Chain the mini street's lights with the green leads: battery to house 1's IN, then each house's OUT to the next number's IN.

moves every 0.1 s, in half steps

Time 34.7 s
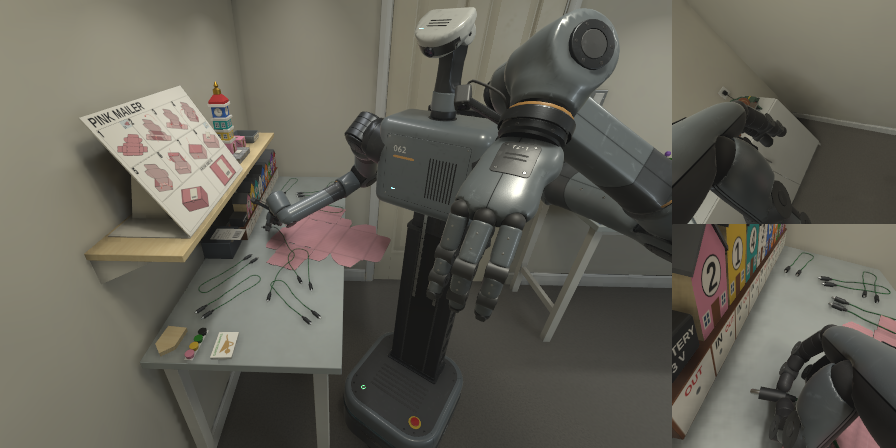C531 R431681541459591502521507598000t517533607i525555609m506545564r486543557e530620543 L538558322499600499562501579096t517513622i529394623m506393625r482393621e627564348

R486510502
hold
hold
hold
R494500498
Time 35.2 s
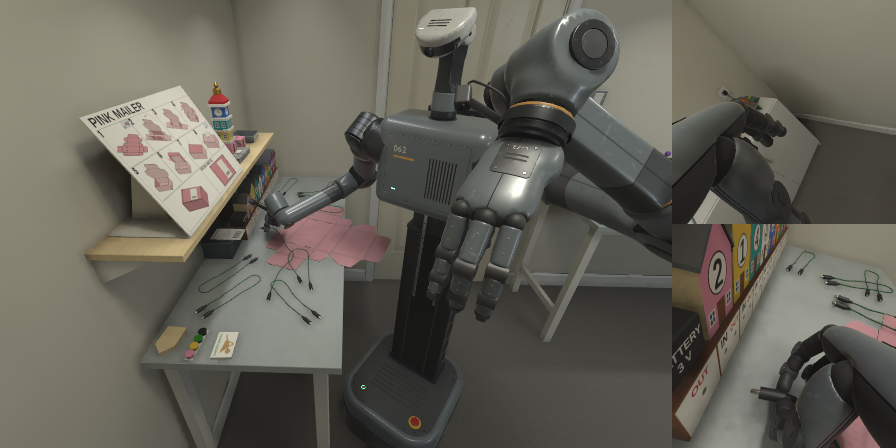C531 R430682541459591502521507598000t517533607i525555609m506545564r486543557e529621542 L538558322499600499562501579096t517513622i529394623m506393625r482393621e627564348

R487502498
R478504496
R472504494
R469502492
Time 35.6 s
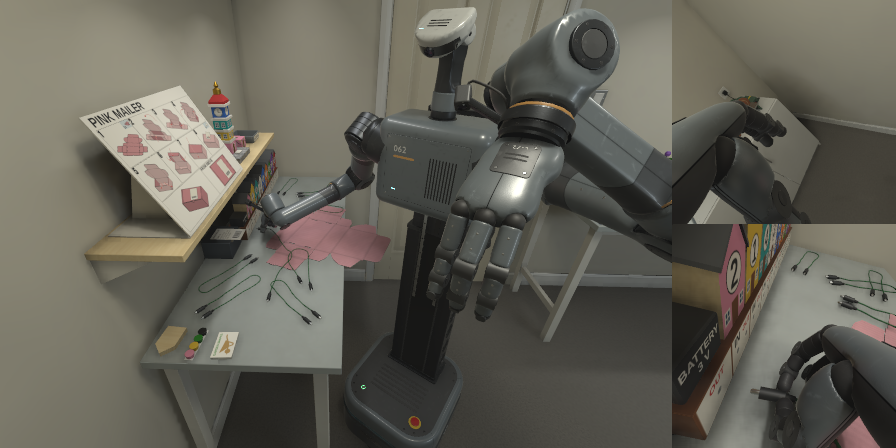C531 R426682540459591502521507598000t517533607i525555609m506545564r486543557e524622541 L538558322499600499562501579096t517513622i529394623m506393625r482393621e627564348

R472504494502502501500
R477502498
R481500499e478500499
R486500499
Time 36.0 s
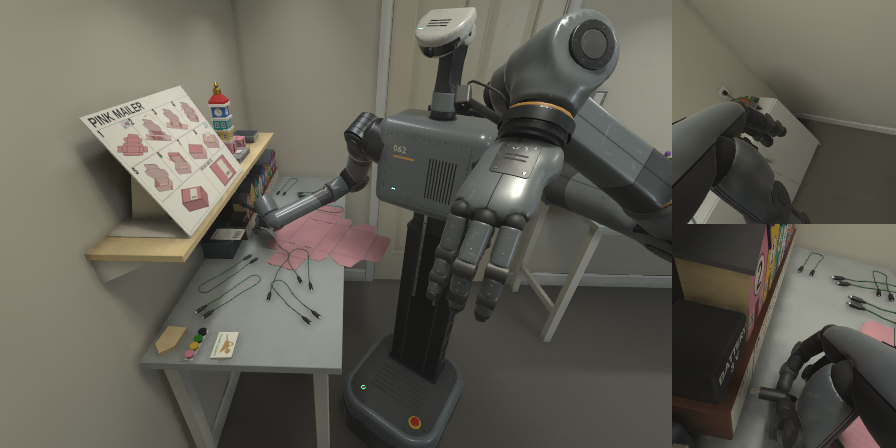C531 R421683540459591503522506597000t517533607i525555609m506545564r486543557e519623539 L537558322499600499562501579096t517513622i529394623m506393625r482393621e627564348

R488500499
R493500500
R494500501
Rt502507497i499494496
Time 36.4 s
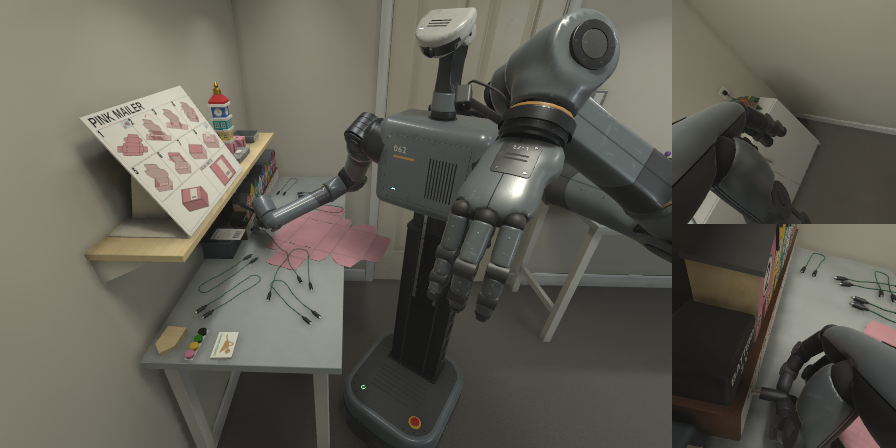C531 R419683540459591503522506597000t517533607i525555609m506545564r486543557e518623539 L538558322499600499562501579096t517513622i529394623m506393625r482393621e627564348

R496500499t503508497i500493496
Rt503509496i499492495
Rt503510496i499491495
R496500499t504513494i499488492
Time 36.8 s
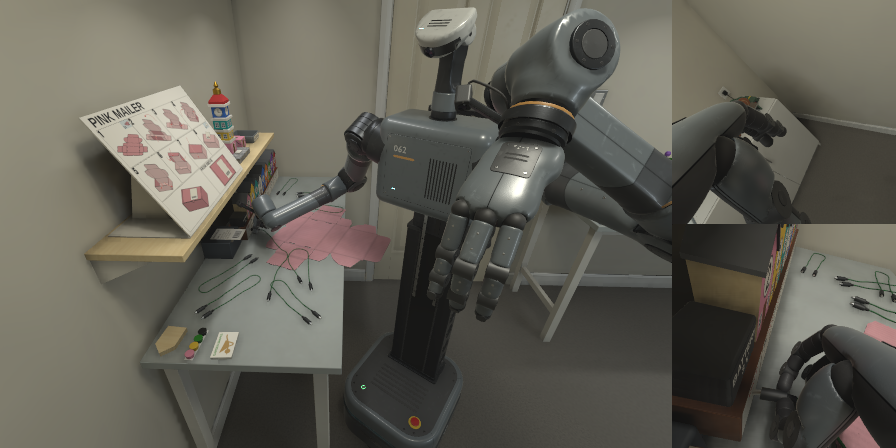C531 R419683540459591503522506597000t517534607i525555609m506545564r486543557e518623539 L538558322499600499562501579096t517513622i529394623m506393625r482393621e627564348

R492500497t505518491i499484489
R489498495i499483488
R488498493t505519490i499482488
R486498492t505518490i499482487
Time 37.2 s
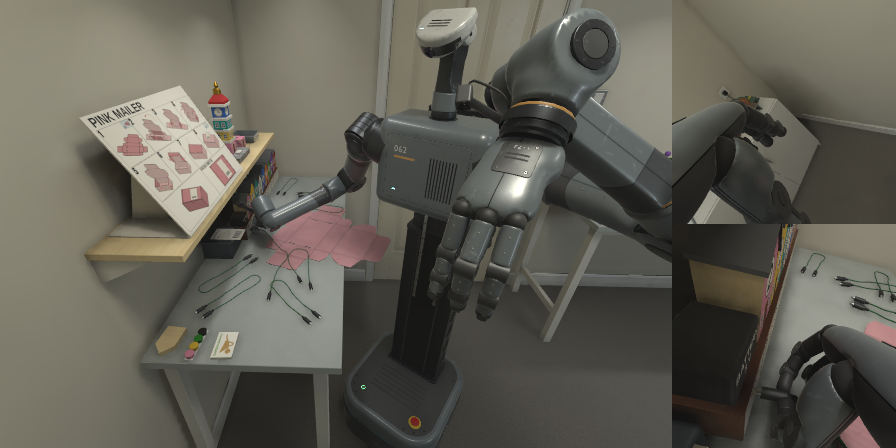C531 R418683539459591504522506597000t517535607i525555610m506545564r486543557e517624539 L538558322499600499562501579096t517513622i529394623m506393625r482393621e627564348

R483498493
R481498491
R480498490500498500500
R480498490
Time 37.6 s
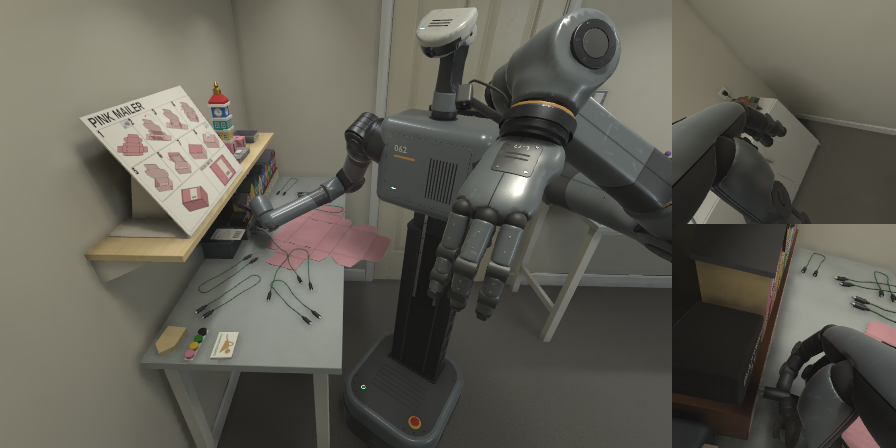C531 R417683539459591504523506597000t515535607i525555610m506545564r486543557e515624538 L538558322499600499562501578096t517513622i529394623m506393625r482393621e627564348

L497502498
L497502498
hold
Rt505516491
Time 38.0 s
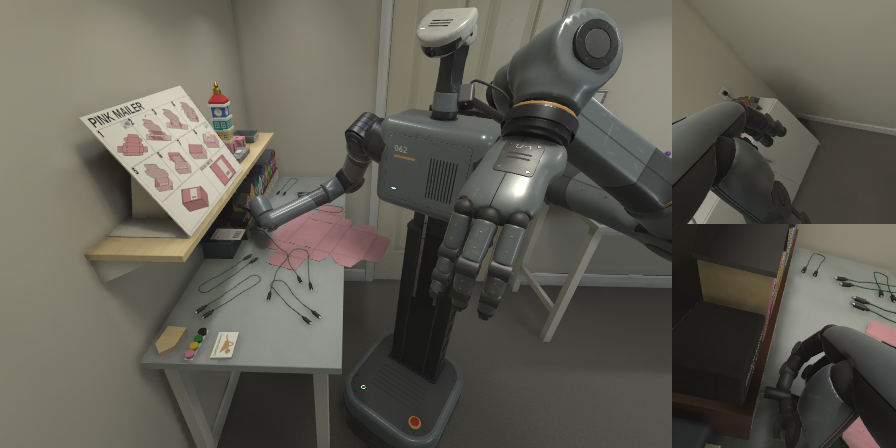C531 R417683539460591504523506597000t515535607i525555610m506545564r486543557e515624538 L538558322499600499562501578096t517513622i529394623m506393625r482393621e627564348

hold
hold
R484496491
R484496491
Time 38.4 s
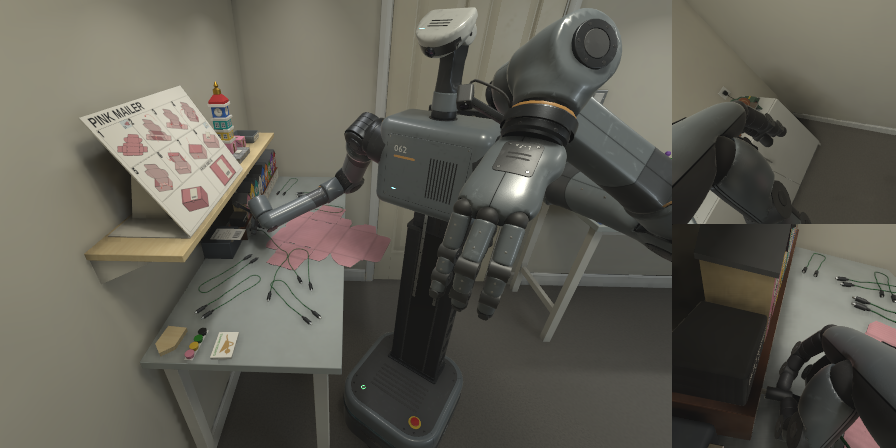C531 R417683539460591504523506597000t514536606i525555610m506545564r486543557e515624538 L538558322499600499562501579096t517513622i529394623m506393625r482393621e627564348

R483498493 L494502498
hold
hold
R483500493
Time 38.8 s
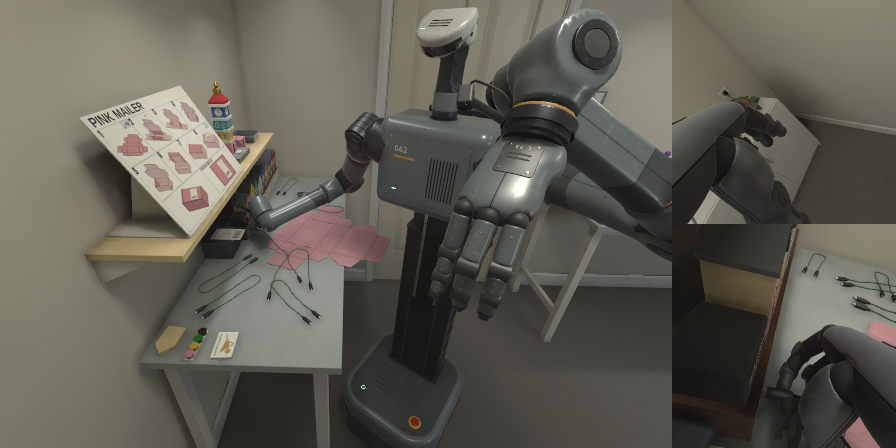C531 R417683539460591504523506597000t513536606i525555610m506545564r486543557e515624538 L538558322499600499562501579096t517513622i529394623m506393625r482393621e627564348

R483502493
R483502493
hold
R484498491
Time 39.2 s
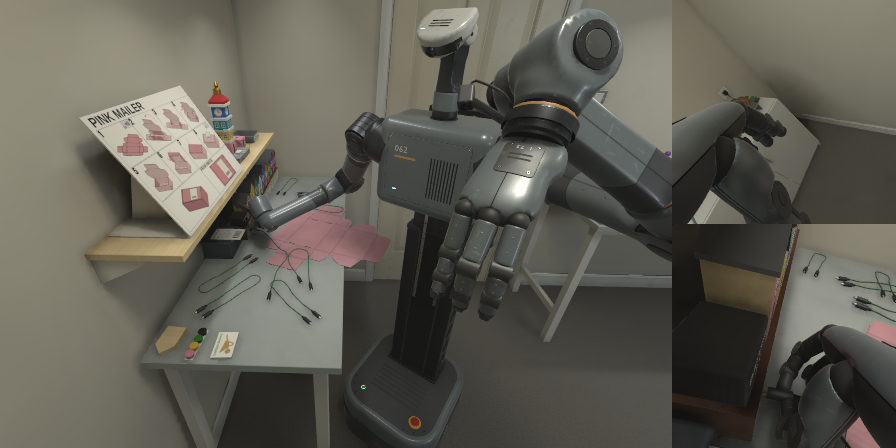C531 R416683539459591504523506597000t513536606i525555609m506545564r486543557e515624538 L538558322499600499562501579096t517513622i529394623m506393625r482393621e627564348

R484494488
R484490488
hold
hold
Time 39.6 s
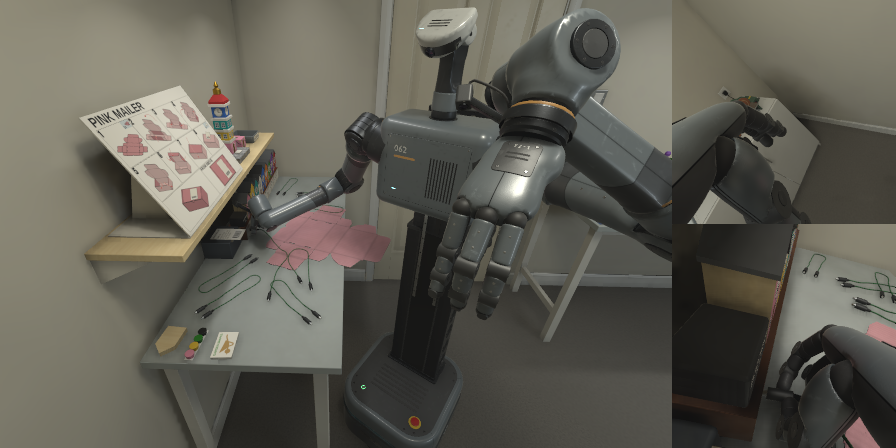C531 R416683539460591504523506597000t513536606i525555610m506545564r486543557e515624538 L538558322499600499562501579096t517513622i529394623m506393625r482393621e627564348

hold
R484498491
R486500492
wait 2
R490500493t509519490i499479484
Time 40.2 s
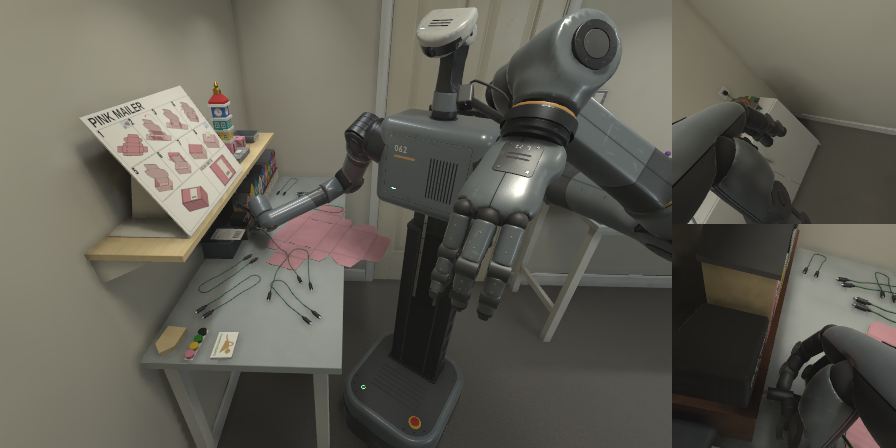C531 R416683539459591504523506597000t513536606i525555610m506545564r486543557e515624538 L538558322499600499562501579096t517513622i529394623m506393625r482393621e627564348

R494498495t510525484i498474477
R497498498t510526484i498473476
R501498498t508520488i498478482 L497500498
Rt503507497i499491495
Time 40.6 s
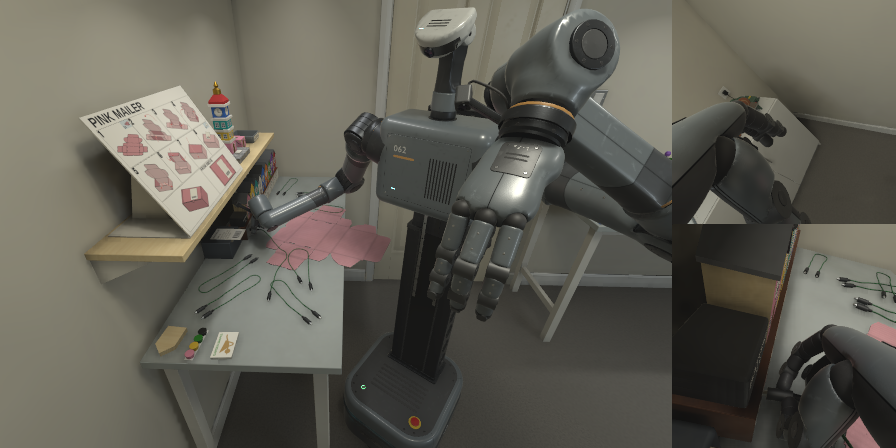C531 R416683540459591504522506597000t513537606i525555610m506545564r486543557e516624538 L538558322499600499562501579096t517513622i529394623m506393625r482393621e627564348

Rt500499500i500501500
R500498497t500498500
Rt500497500i500502500 L498500499
Rt500497499i500502499 L497500500
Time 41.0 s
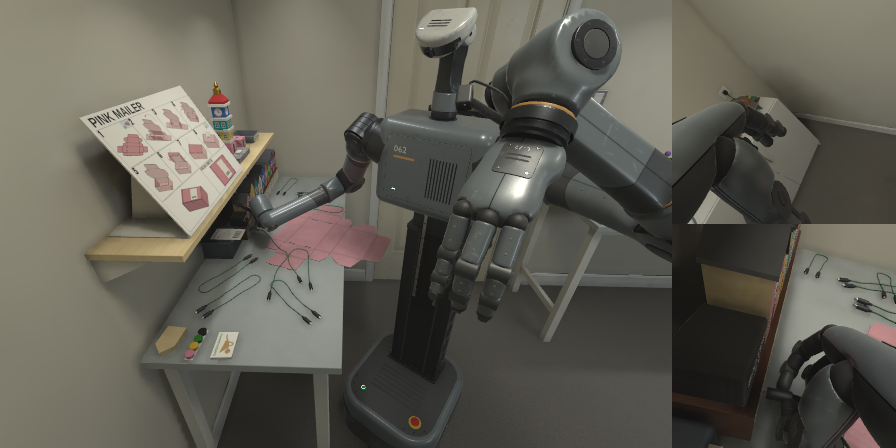C531 R416682539459591503522506597000t513535607i525557611m506545564r486543557e516624538 L538558322499600499562501579096t517513622i529394623m506393625r482393621e627564348

Rt501495500i501505499m500500502r500499501
Rt503497501m500499505r500499505
Rt503499501m500498507r500497506
Rt503500501i500500499m500499507r500498507
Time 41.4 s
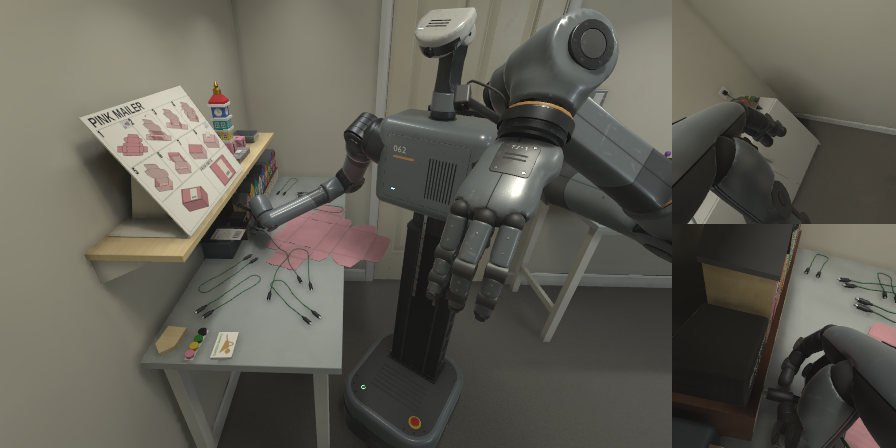C531 R416683539459591503522506597006t515531607i525562610m506544568r487541561e516624538 L537558322499600499562501579096t517513622i529394623m506393625r482393621e627564348

Rm500500506r500499505
R501496498
R503490500t501499500i500501500
R510480500m500500501r500500501e507490510 L503500500
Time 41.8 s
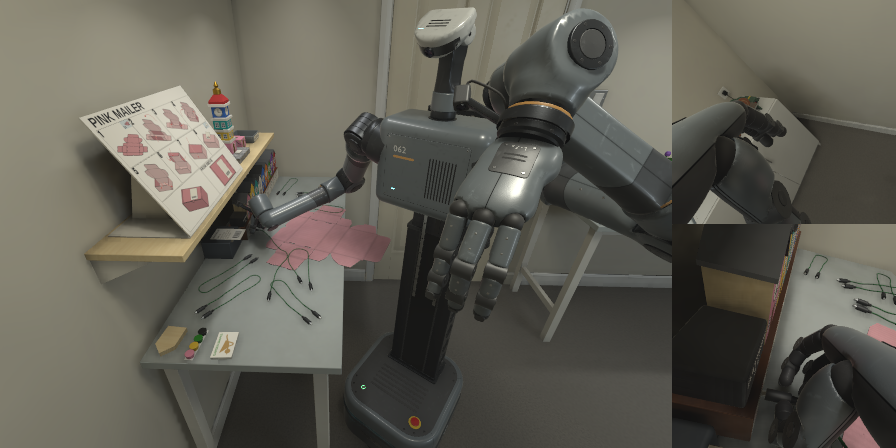C531 R417682539459591503522506597006t517531608i525562609m506544574r487540566e516624538 L537558322499600499562501579096t517513622i529394623m506393625r482393621e627564348

R518472499t500497500i500503500e515488513 L503500500
R527468500e522490514
R530470500t500497500i500502500e526492512
R524476501e520492510
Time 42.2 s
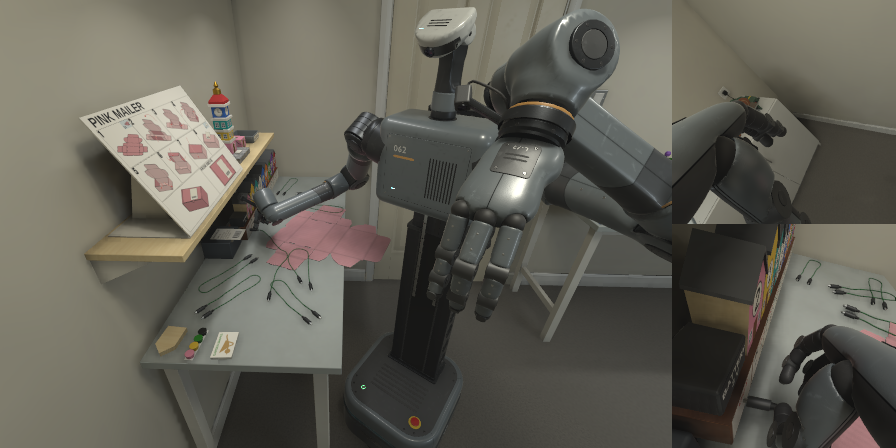C531 R422675539459591503522506597010t517528607i526565609m506544575r487540567e521622541 L538558322499600499562501579096t517513622i529394623m506393625r482393621e627564348

R516482499i500501500
hold
hold
hold
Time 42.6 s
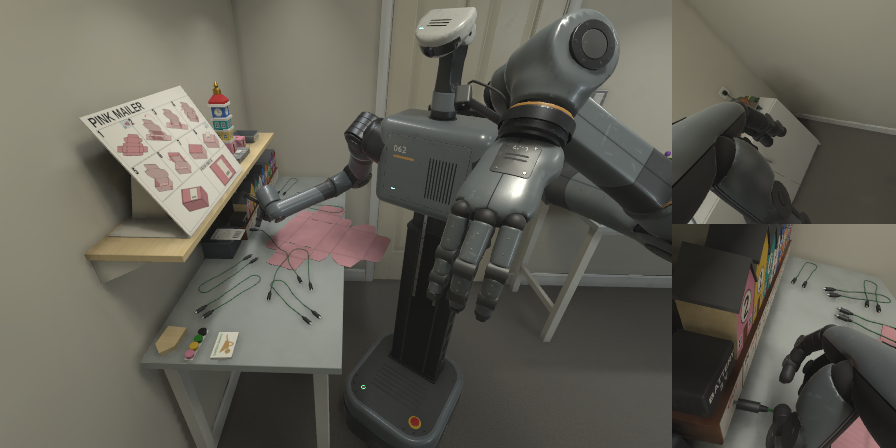C531 R424673539459591503522506597011t517527607i526565609m506544575r487540567e523621542 L538558322499600499562501579096t517513622i529394623m506393625r482393621e627564348

R496508499499508502500t500501500i500499500
R494516498496516505500t501504499i500496499m500500498r500500499
R490524497495524506500t500505500i500495500m500500501r500500501
R488530496494528508500i500496500m500500501r500500501
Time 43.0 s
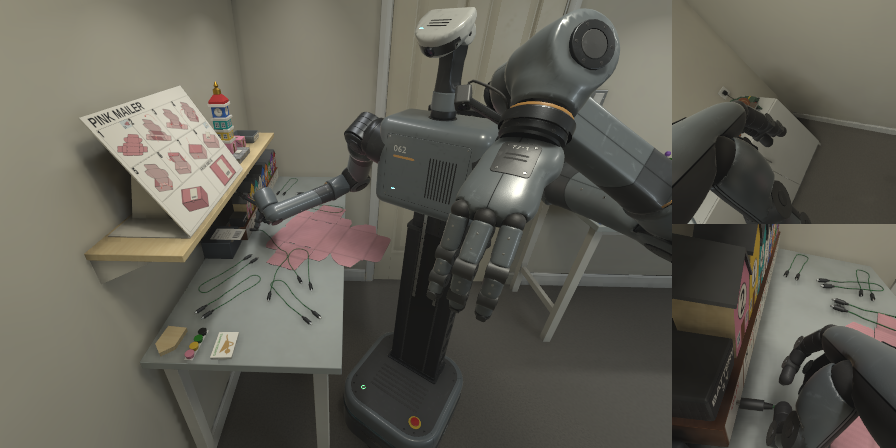C531 R423676539457590506531509594007t518530607i525562608m506544574r487540566e521624538 L538558322499600499562501579096t517513622i529394623m506393625r482393621e627564348

R490532497495522506500m500500501
R496530499498512503500
R497524500t500497500r500500499
R494516501t500501499i499496499m500500499r500500498
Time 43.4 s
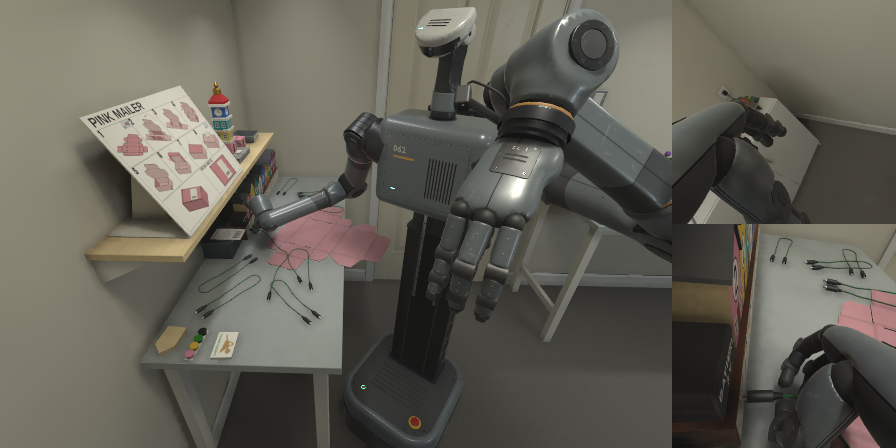C531 R421682539455589508541512590004t517531607i525560608m506544575r487540567e518628534 L538558322499600499562501579096t517513622i529394623m506393625r482393621e627564348

R492508501t500501500i500499500m500501500r500500499
R492502501t500502499i500498499m500500499
R496500499t500501501i500502501m500500501r500500501
R498500499e496496505
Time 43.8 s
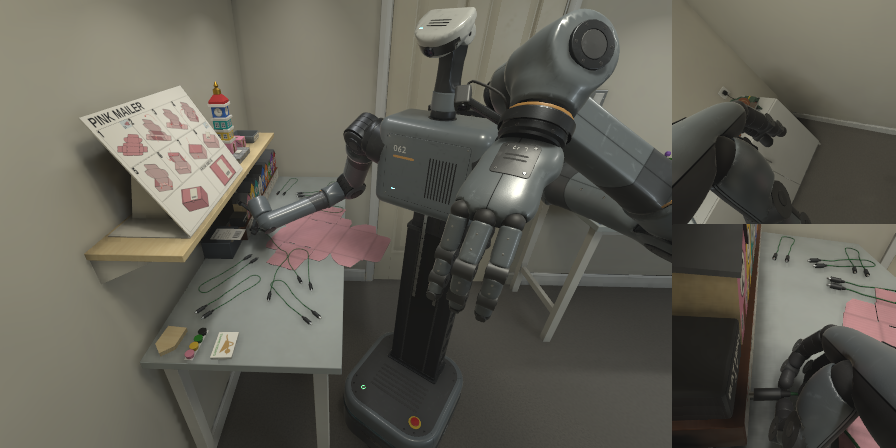C531 R419683539455589509541512590002t517533607i525558608m506544575r487540566e517628533 L537558322499600499562501579096t517513622i529394623m506393625r482393621e627564348

Rt500502501i500499501
Rt500505500i500495500
R500500500500502500500t500505500
Rt500504500
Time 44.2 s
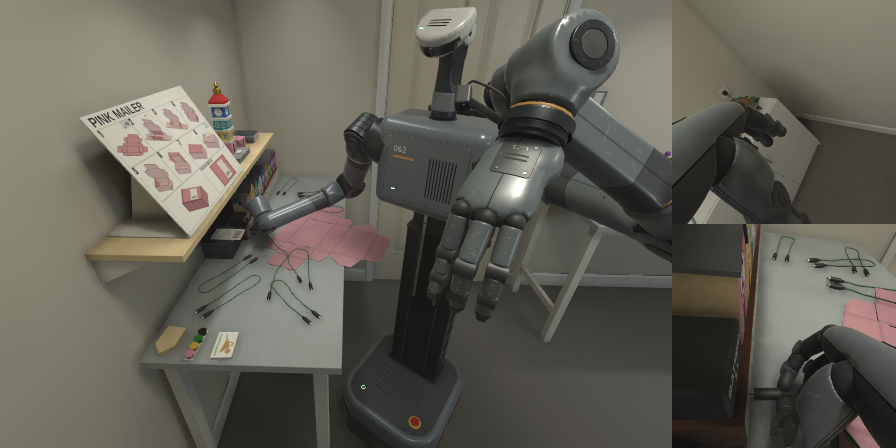C531 R419683539455589509542512590000t517536608i525556609m506544575r487540567e516627534 L538558322499600499562501579096t517513622i529394623m506393625r482393621e627564348

Rt501502498i500497498m500500499r500500499
Rt501506496i499494496m500500497r500500497
Rt502509494i499491494
Rt502509495m500500497r500500497
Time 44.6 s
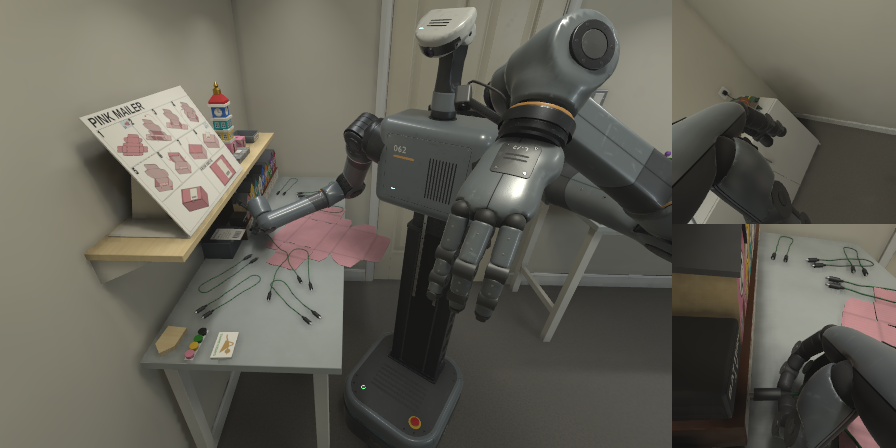C531 R419683539455589509542512590000t516537607i525555608m506544573r487540564e516628534 L538558322499600499562501579096t517513622i529394623m506393625r482393621e627564348

R497500500t502509496i499491495m500500497r500500497
Rm500500497r500500497
Rm500500497r500500497
Ri499490495m500500497r500500497
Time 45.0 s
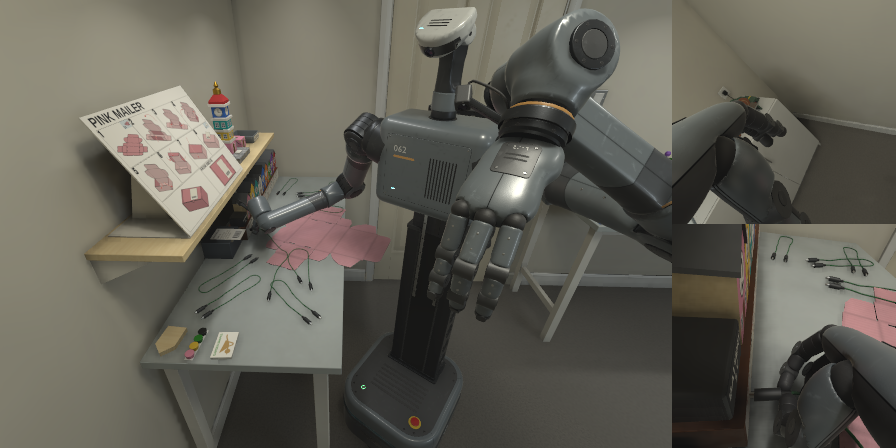C531 R419684539455589509542512590000t516539606i525555608m506544569r487540561e516628534 L538558322499600499562501579096t517513622i529394623m506393625r482393621e627564348

hold
Rt503511495i499488493m500500497r500501498
R495500496t504515492i499484490m500500497
R492500494t504516492i499484489m500500497r500501499
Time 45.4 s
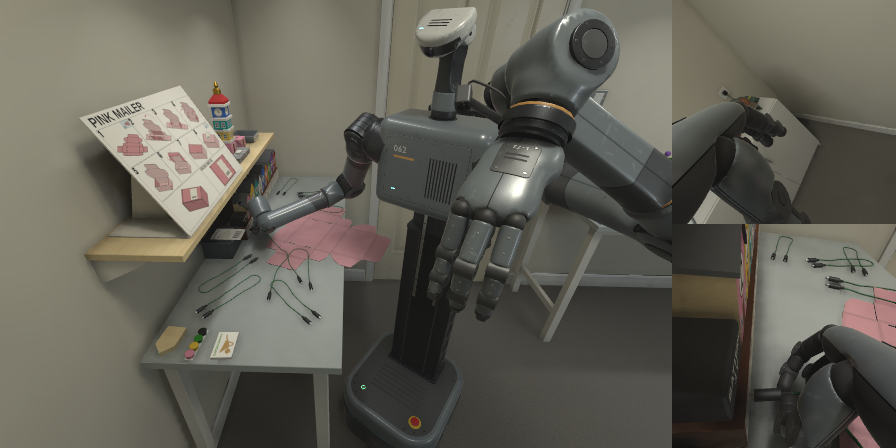C531 R419684539455589509542512590000t516539606i525555609m506544566r487541558e516628534 L538558322499600499562501579096t517513622i529394623m506393625r482393621e627564348

R489500495m500501498r500501499
R486500492i499483488r500501499
R484500491r500501499
R483498490
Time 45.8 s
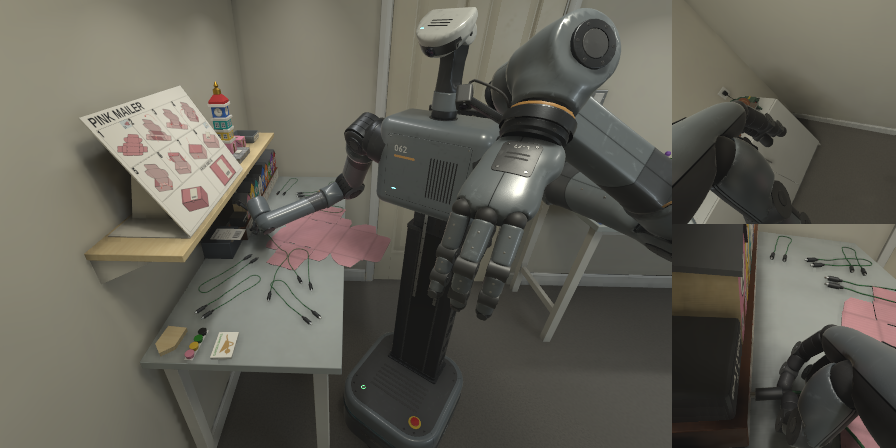C531 R419684539455589510543512589000t515541606i525555609m506545564r487542557e515628533 L538558322499600499562501578096t517513622i529394623m506393625r482393621e627564348

R480498490 L497502498
R477498491
R477498491
hold
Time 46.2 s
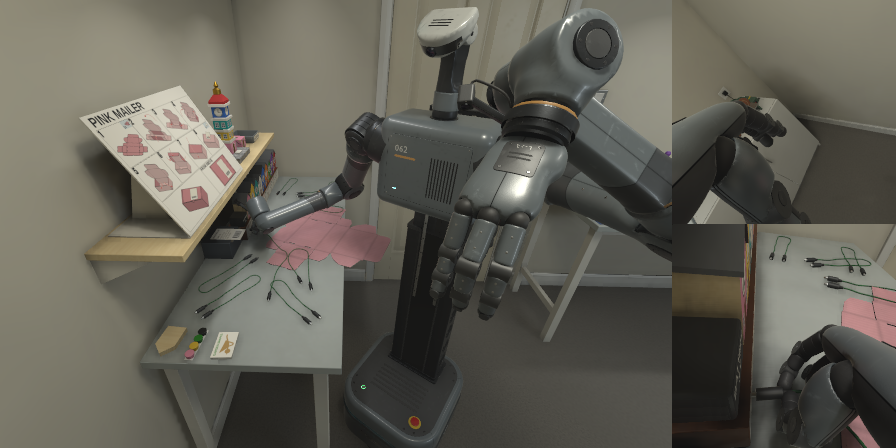C531 R419684539456589510544512589000t515542605i525556609m506545564r486543557e514628533 L538558322499600499562501578096t517513622i529394623m506393625r482393621e627564348

hold
R478498486
R478496486
R478496486
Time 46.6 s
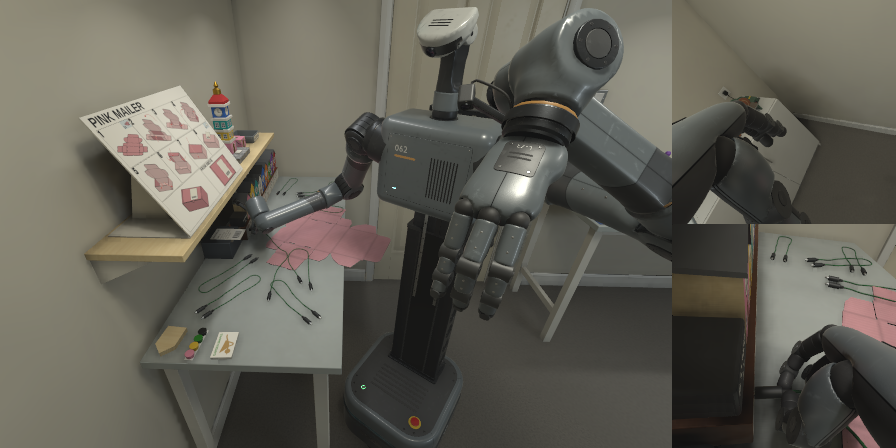C531 R418683538455589510543512589000t516542605i525557610m506545564r486543557e514628532 L538558322499600499562501579096t517513622i529394623m506393625r482393621e627564348

hold
R483498490
R484500491 L494500498
R483502493
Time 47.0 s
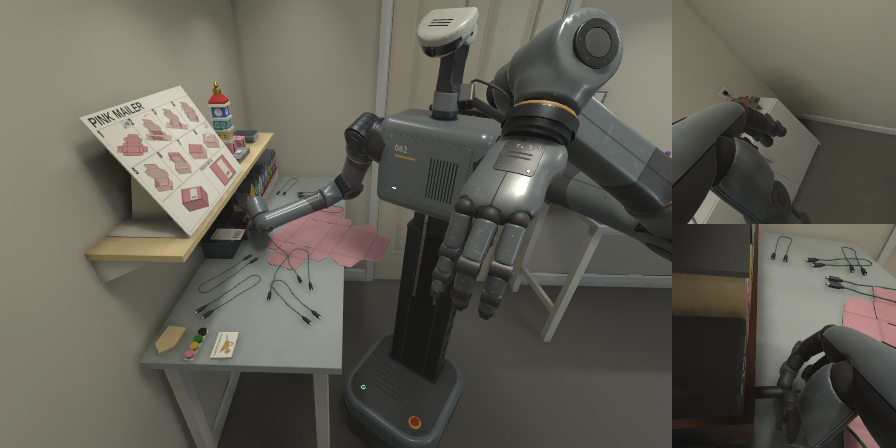C531 R418683538455589510543512589000t516542605i525556610m506545564r486543557e514628532 L538558322499600499562501579096t517513622i529394623m506393625r482393621e627564348

R483504493
R484504491
hold
R484500491
R484496488
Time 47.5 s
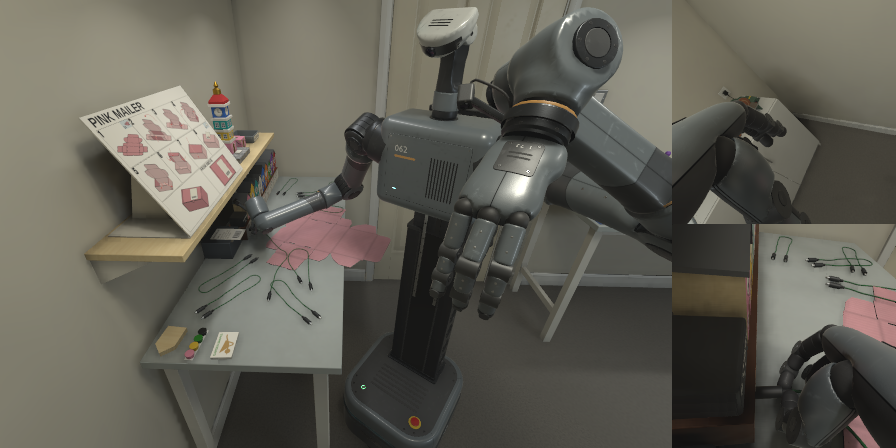C531 R418683538455589510543512589000t516542605i525556609m506545564r486543557e514628532 L538558322499600499562501579096t517513622i529394623m506393625r482393621e627564348

R484494488 L494502498
R484492488
hold
R483496490
R484498491
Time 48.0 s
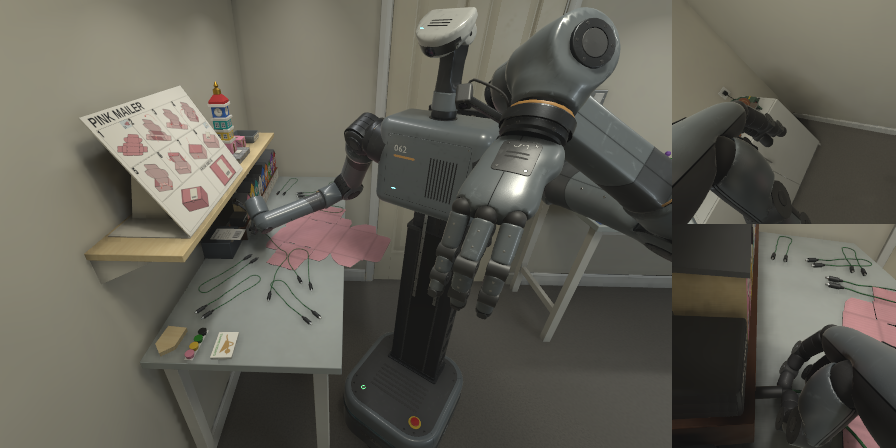C531 R418683538456589510543512589000t516542605i525557610m506545564r486543557e514628532 L538558322499600499562501579096t517513622i529394623m506393625r482393621e627564348

R484500491
hold
hold
R488500493t506520486i498474480
R491500496t507523484i498472477
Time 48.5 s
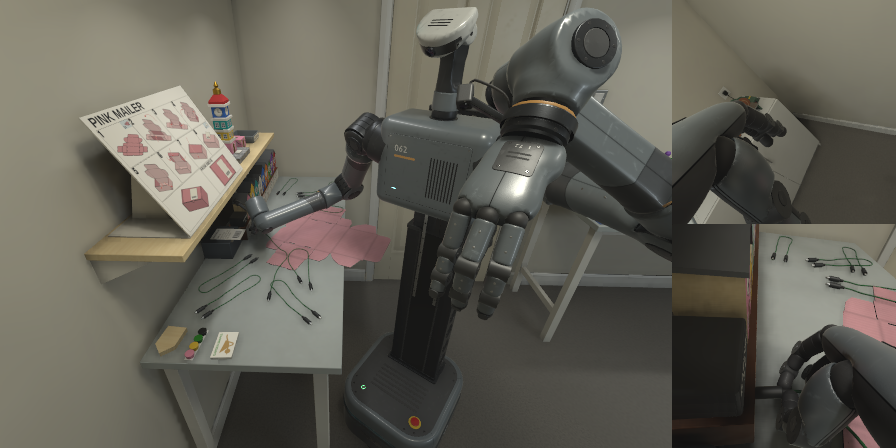C531 R418683538455589510543512589000t515543605i525556610m506545564r486543557e514628532 L538558322499600499562501579096t517513622i529394623m506393625r482393621e627564348

R497500498t507523483
R498500499t507522484
R498500499t506515490i498479483m500499502r500499502
Rt504500499i500493494m500500506r500498506
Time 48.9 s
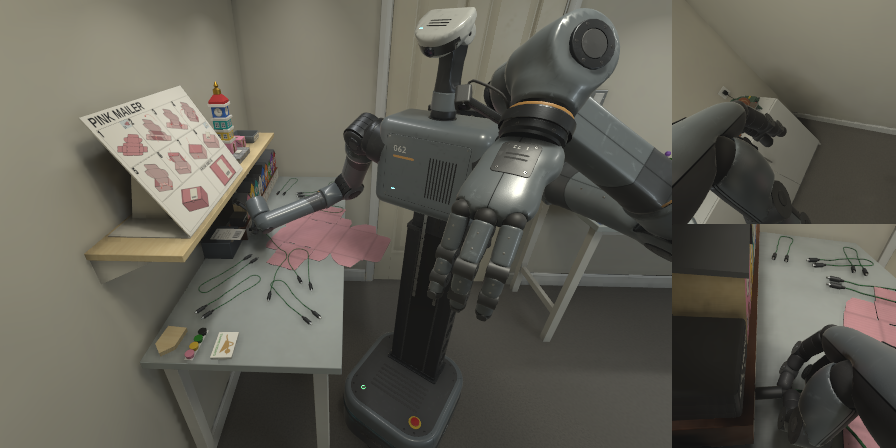C531 R418683539455589509543512590000t515544605i525556610m506544565r487542558e515628532 L538558322499600499562501579096t517513622i529394623m506393625r482393621e627564348

Rt503489503i501504499m500499510r500499506
R497500498t503487503i501506499m500499508r500499506
Rt502488503m500500505r500499505
R499500502t501494501i501504500 L497500500
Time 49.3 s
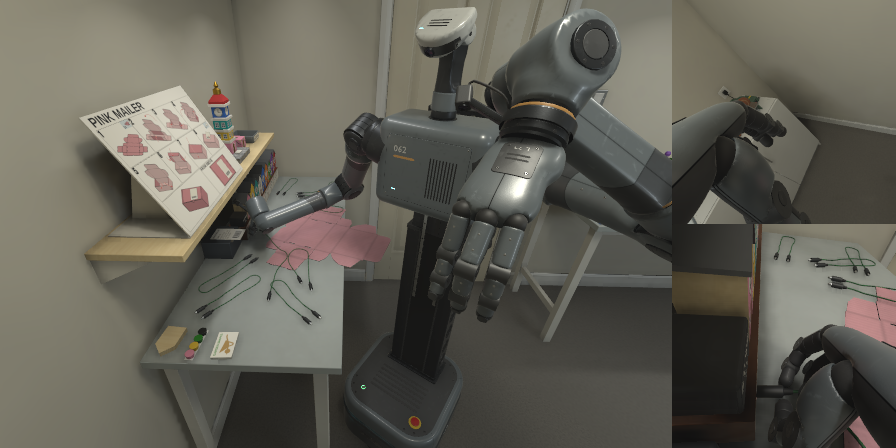C531 R418683538455589509542512590006t518530608i525562608m506544574r487540566e515628532 L538558322499600499562501579096t517513622i529394623m506393625r482393621e627564348

Rt500499500i500501500r500500502
Ri500499501
R504496501
R506490499i500501500
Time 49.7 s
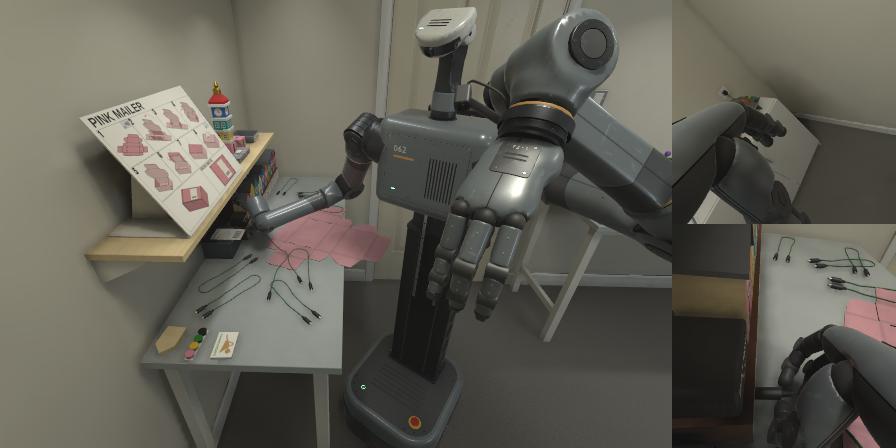C531 R418683538455589509542512590006t518530608i525562609m506544575r487540567e515628533 L538558322499600499562501579096t517513622i529394623m506393625r482393621e627564348

R510482500i500501500e509492512
R517474497t499498500i500503500 L501500498
R524468498
R528468498t500497500i500502500
